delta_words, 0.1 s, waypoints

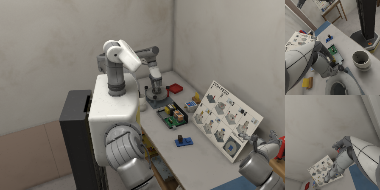R 410 730 804, -10 24 97, 99 12 7, 104, tips 9 -10 133, 25 112 135, 7 113 135, -11 113 131. L 43 1009 1594, 0 100 1, -37 -1 93, 21, tips 14 -25 134, 16 -77 135, 7 -47 78, -11 -44 70. Base. Camera 1165, -2 55 83, 100 4 0

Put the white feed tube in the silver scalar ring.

R right 0 L up 2 tipaway 0 open 1t500500500i500499500m500500501r500500500 B501499500
